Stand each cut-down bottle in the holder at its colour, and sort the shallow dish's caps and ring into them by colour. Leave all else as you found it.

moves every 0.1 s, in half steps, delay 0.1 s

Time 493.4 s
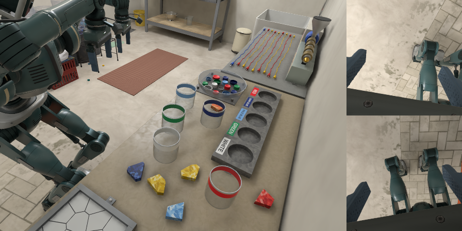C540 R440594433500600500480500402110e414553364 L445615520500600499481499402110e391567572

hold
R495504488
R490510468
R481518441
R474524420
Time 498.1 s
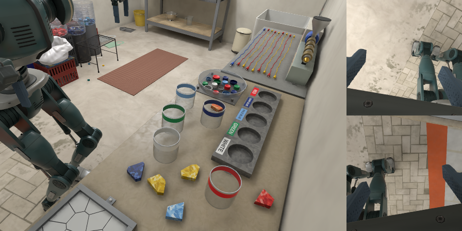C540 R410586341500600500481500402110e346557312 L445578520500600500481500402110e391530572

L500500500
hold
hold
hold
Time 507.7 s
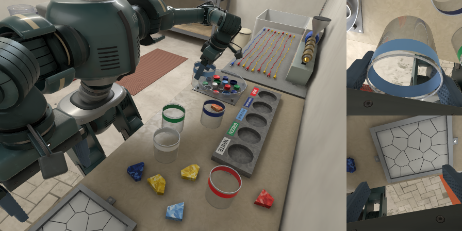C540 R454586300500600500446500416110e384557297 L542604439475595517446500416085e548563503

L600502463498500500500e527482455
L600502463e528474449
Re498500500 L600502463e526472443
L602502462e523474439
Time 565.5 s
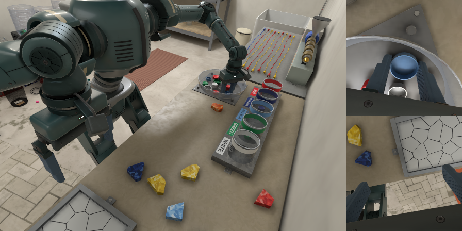C540 R461586317500600500446500416110e391558314 L578645467500600500406500467038e545567532

L498474500
hold
hold
hold
L500476500
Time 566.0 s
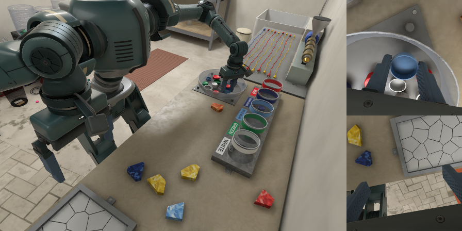C540 R461586317500600500446500416110e391558314 L577641467500600500406500467038e545566533

L503450494
L511430475500492502500
L520422449500482502500e533486468
L530428430500478500500
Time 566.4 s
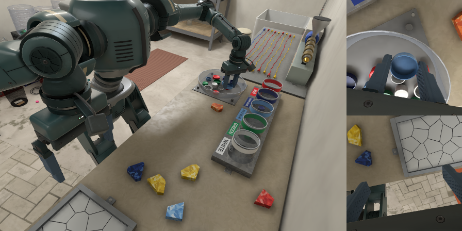C540 R461586317500600500446500416110e391558314 L579630464500600500407500463038e548564530

L537440419500478500500
L538452413500478500500
L540462409500478500500
L541474405500478500500
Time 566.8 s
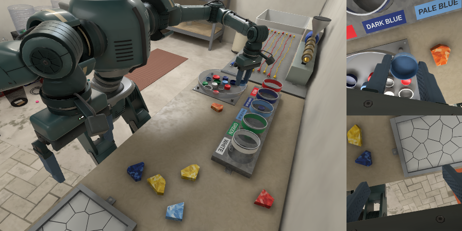C540 R461586317500600500446500416110e391558314 L587617446499600500415499448038e559563513

L543484402500478498500
L541498405500478498500
L538514411500478498500e522498409
L531544434500478498500
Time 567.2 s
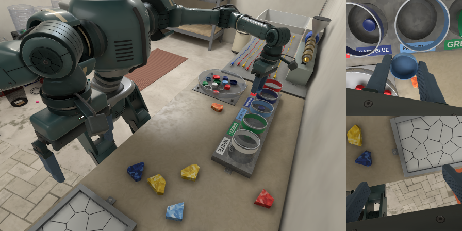C540 R461586317500600500446500416110e391558314 L596615425499600500425500434038e566562491

L520570460500480498500
L508586483498488500500
L504586498
L502574502500500498500
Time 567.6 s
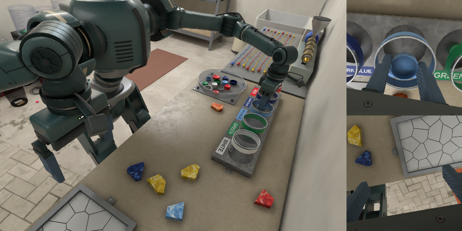C540 R461586317500600500446500416110e391558314 L599630417499600500433499425038e567569485

L500558502500500498510
L500532500500500500505
L500510502
hold
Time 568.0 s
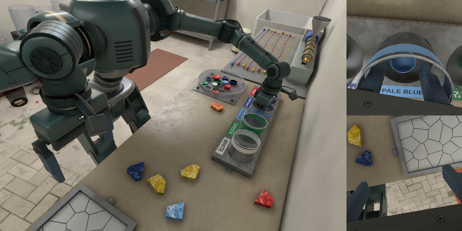C540 R461586317500600500446500416110e391558314 L599640417500600500433500426043e566573484

hold
hold
L500474500
L500446500
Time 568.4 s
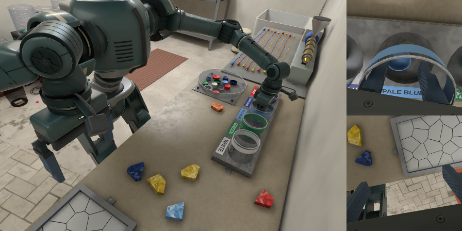C540 R461586317500600500446500416110e391558314 L599640417500600500433500426043e566572484

L500420500e503462508
L496406504e502454514
L489412531500494500500
L479434563500488500493
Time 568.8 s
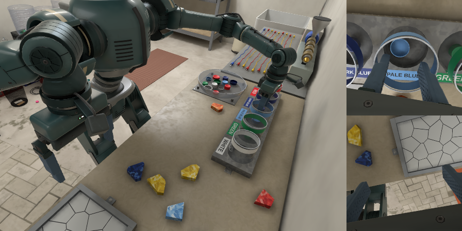C540 R461586317500600500446500416110e391558314 L599622418500600500434500425043e566564489

L474466586500484500500
L469492598500480502500
L465510601500480502500
L463520601500480502500
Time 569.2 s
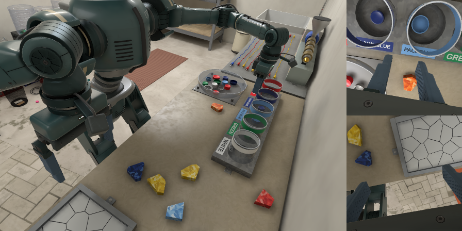C540 R461586317500600500446500416110e391558314 L593615438500600499444500417036e561563510

L462528595500480502500
L458534593502480500500
L456540592502480500500
L454544588500480502500
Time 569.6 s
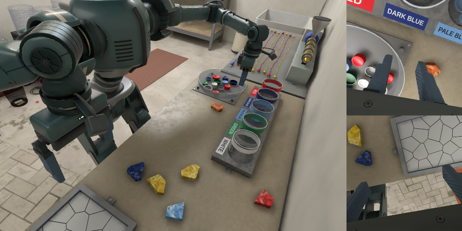C540 R461586317500600500446500416110e391558314 L584622458501600500457500410036e549564528

L453552584500480502500
L456554577500480500500
L468550558500482500500
L478544539500482500500
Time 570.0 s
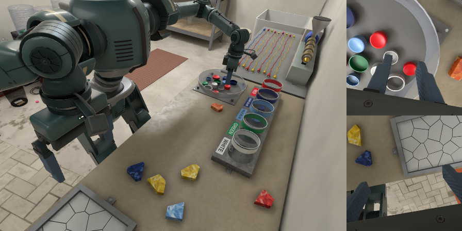C540 R461586317500600500446500416110e391558314 L575633476500600500471500404036e536562541

L490526517500488500500
hold
L500500500
hold
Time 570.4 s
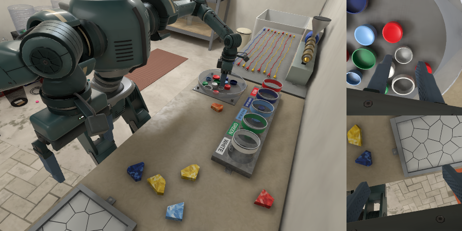C540 R461586317500600500446500416110e391558314 L573637479500600499478499402036e534561542

hold
hold
hold
L502500500
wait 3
L502528502502500500500
L504552502
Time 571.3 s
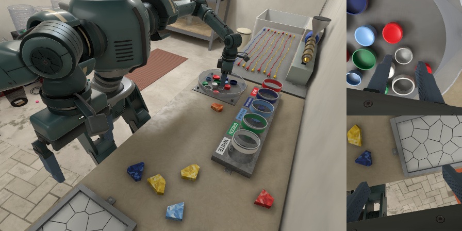C540 R461586317500600500446500416110e391558314 L573638479500600500478500402036e535562541

L502544500
L500522500
L500508500
hold
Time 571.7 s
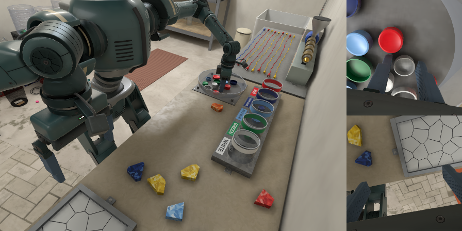C540 R461586317500600500446500416110e391558314 L573646480500600500478500402036e537563540

hold
L500500500500500500489
hold
hold
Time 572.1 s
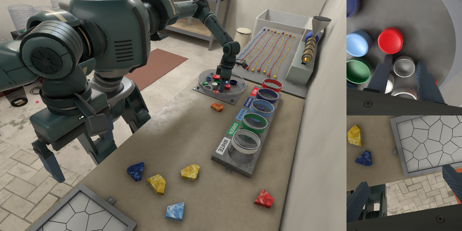C540 R461586317500600500446500416110e391558314 L573646480500600500478500402030e537563540

hold
L500496500
L500480500500500500496
L500466500
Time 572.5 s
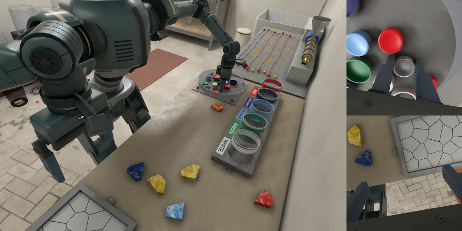C540 R461586317500600500446500416110e391558314 L574644480500600500478500402029e537563540

L500474500
hold
L500498500
hold
hold
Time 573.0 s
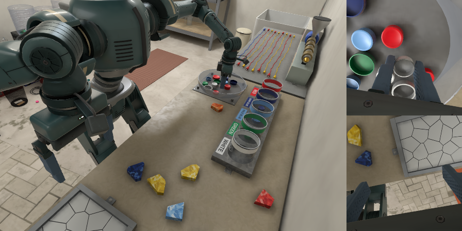C540 R461586317500600500446500416110e391558314 L573641480500600500478500402029e536562541

hold
L500476498
L497450490
L491440459500502500500
L487446425500506502500
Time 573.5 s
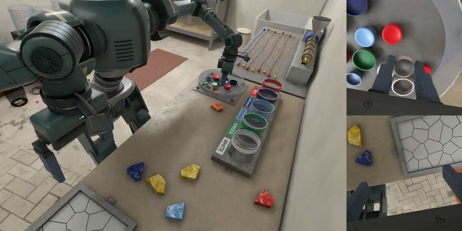C540 R461586317500600500446500416110e391558314 L573634478500600500478500402029e536562540

L485458403500506502500e563510449
L484472395500506500500e569504434
L484478393500506500500e568508424
L482478391500506500500e565508416
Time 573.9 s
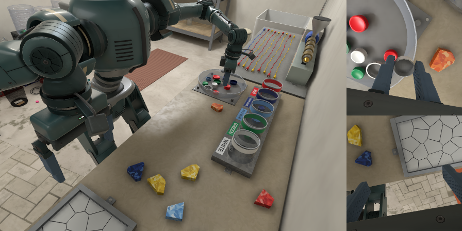C540 R461586317500600500446500416110e391558314 L570625456500600500473500404029e551564526

L482478391500506500500
L484478391500506500500
L484480391498506500500
L484478391498506500500
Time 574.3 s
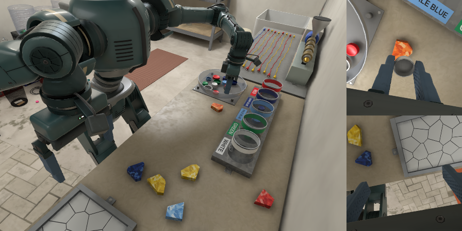C540 R461586317500600500446500416110e391558314 L566621433500600501469501405029e562565505

L486478393500506500500
L490480390500506498500e520490393
Re500500500 L498484392498506498500e512486392
L508486390498506500500
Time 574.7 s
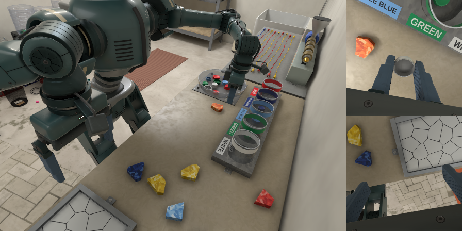C540 R461586317500600500446500416110e391557314 L563616409500600501465501406029e567563481

L516488390498506500500
L522490389498506500500
L524500393498506498500
L523512399498506498500
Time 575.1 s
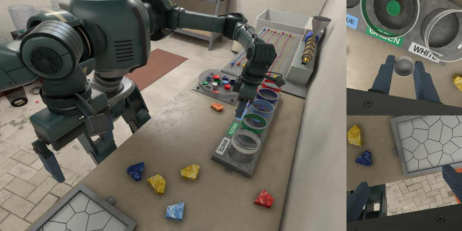C540 R461586317500600500446500416110e391558314 L566614385499600501461500408029e564563457

L517542424498506498500
L513572452500506500500
L508588479500504500500e485536476
L506590495
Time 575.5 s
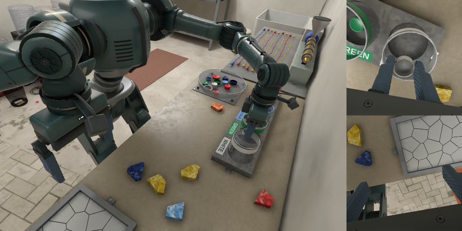C540 R461586317500600500446500416110e391558314 L569625370499600501457500410029e559568444

L502578502
L500562502498500500510
L500532502500500498507
L500510502
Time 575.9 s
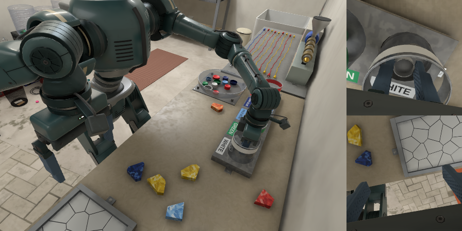C540 R461586317500600500446500416110e391558314 L569640370500600500457500410036e558575444

L500500500500500500500
hold
hold
hold
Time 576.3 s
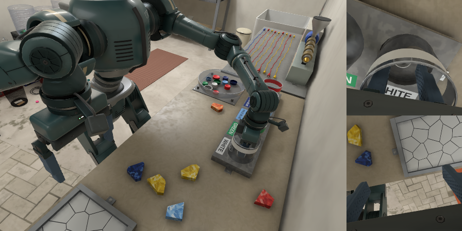C540 R461586317500600500446500416110e391558314 L569640370500600500457500410036e558575444

hold
L500476500
L500448500
L500420500
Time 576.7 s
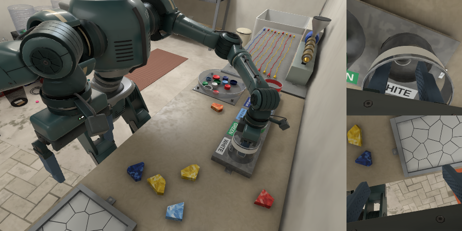C540 R461586317500600500446500416110e391558314 L569635370500600500457500410036e558572444

L499404506e511448511
L493410531500502500500
L485430562500504500500
L482462587500504500500
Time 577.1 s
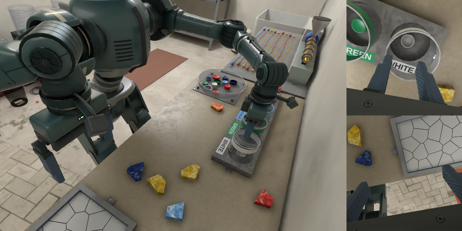C540 R461586317500600500446500416110e391557314 L568617376501600500456500410036e563563452

L479488601500506502500
L480504607500506502500
L484512608502506500500e512502605
L490518606502506500500e504502602
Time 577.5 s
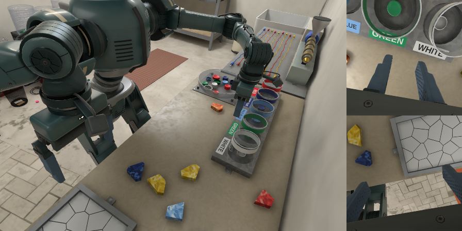C540 R461586317500600500446500416110e391558314 L564616399501600499452500412036e567563475

L498520607502506502500e496508603
L510522608e488508606
L518522605500504502500e480502605
L522522604500506502500
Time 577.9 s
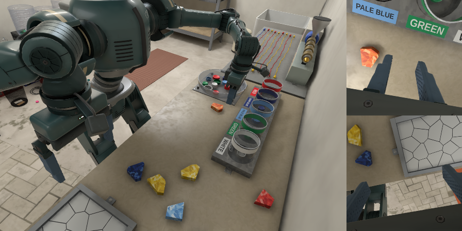C540 R461586317500600500446500416110e391558314 L566620422500600500449500414036e565564498

L526520602500506500500
L528520602500506500500
L530520603500506500500
L528522602502506500500
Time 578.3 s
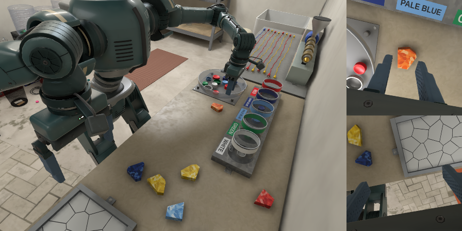C540 R461586317500600500446500416110e391558314 L572624444500600499445499417036e556565519

L528522602502506500500
L527520600500504500500
L530520601500504500500
L527524600500506500500
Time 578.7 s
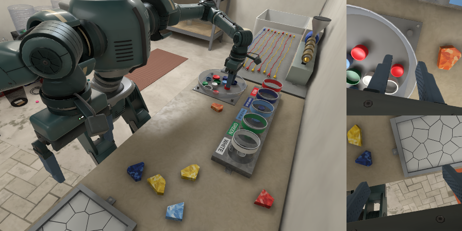C540 R461586317500600500446500416110e391558314 L578629467500600500441500419036e544563534

L527530594500506500500
L520536572500506500500
L513536545
L507524523502502500500
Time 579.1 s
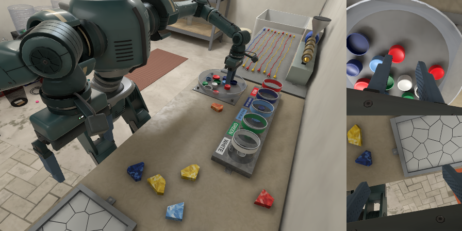C540 R461586317500600500446500416110e391558314 L583636483500600499438499421036e537562540

hold
hold
hold
hold
L502528500500504500500
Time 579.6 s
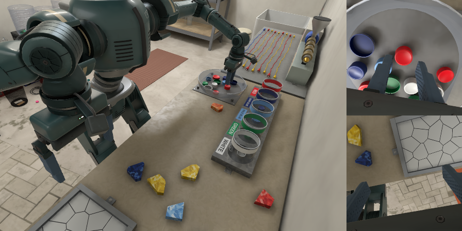C540 R461586317500600500446500416110e391558314 L583637484500600500438500422036e537562540

L502552500500508500500
L500546502500506500500
L500524500
L500508500
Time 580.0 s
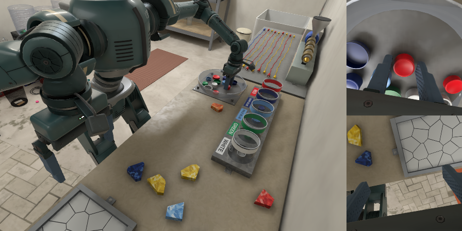C540 R461586317500600500446500416110e391558314 L583646484500600500435500424036e538564539

hold
hold
L500500500500500500490
hold
hold
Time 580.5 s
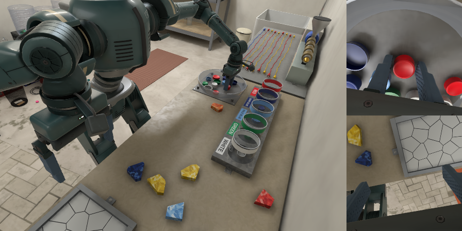C540 R461586317500600500446500416110e391558314 L583646484500600500435500424030e539564539

hold
L500496500
L500480500
L500466500
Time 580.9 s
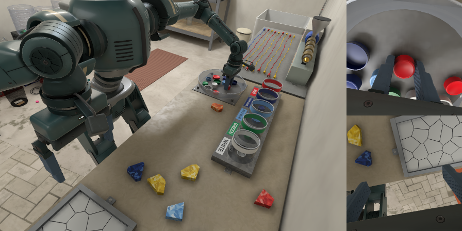C540 R461586317500600500446500416110e391558314 L583644484500600500435500424029e538563539

L500474500
hold
L500500500
hold
hold
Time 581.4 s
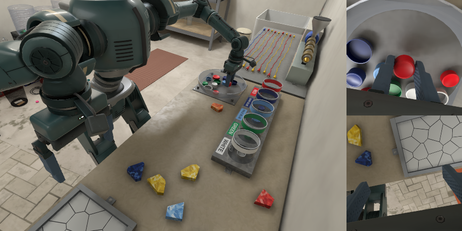C540 R461586317500600500446500416110e391558314 L583641484500600500435500424029e537563540

hold
L500478500
L504452498
L523432489
L546426481
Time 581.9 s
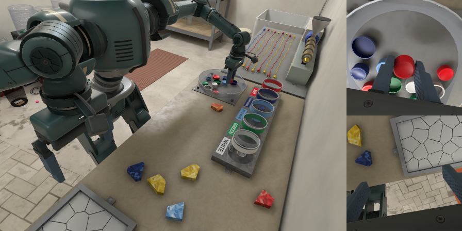C540 R461586317500600500446500416110e391558314 L585632483500600500435500424029e537562540

L565430470500502500500
Re500500498 L577442465e553498452
L584452464
L588458464500500500500
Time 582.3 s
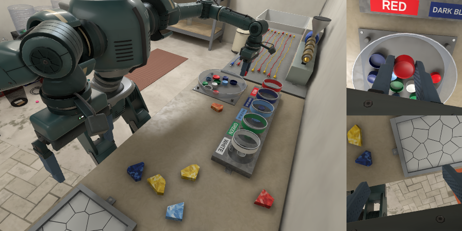C540 R461586317500600500446500416110e391558314 L601619476500600500434500425029e548562530

L590472462
L592482461
L592500463500500498500
L585520466
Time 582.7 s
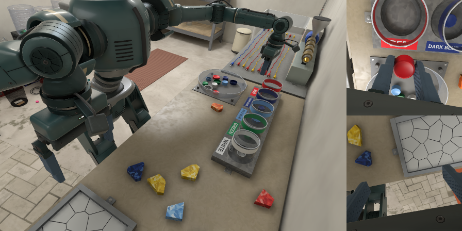C540 R461586317500600500446500416110e391558314 L621615467499600500434499425029e560562512

L560552477
L533576490e510522463
L514586498e504526481
L504582500
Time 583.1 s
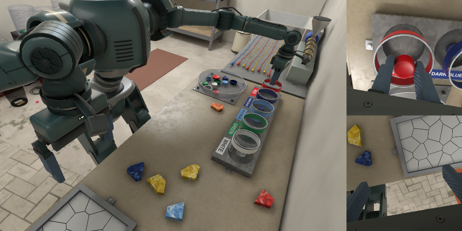C540 R461586317500600500446500416110e391558314 L629628464500600500434500425029e564567501

L500572500
L500556500500500498510
L500530500500500498507
L500508502500500500500
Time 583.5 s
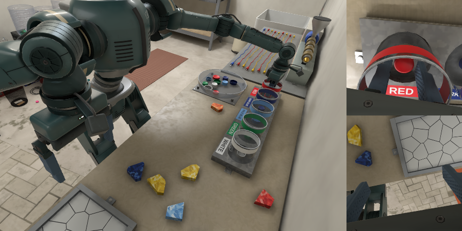C540 R461586317500600500446500416110e391558314 L629641464500600500434500425039e564572499

hold
L500500500
hold
hold
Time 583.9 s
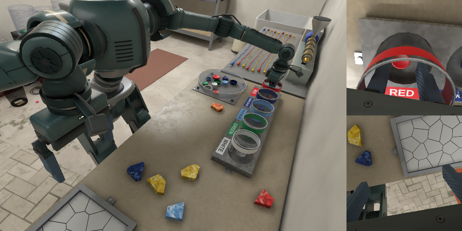C540 R461586317500600500446500416110e391558314 L629641464500600500434500425036e564572499

hold
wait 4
L498474500
L498446500
L500418500
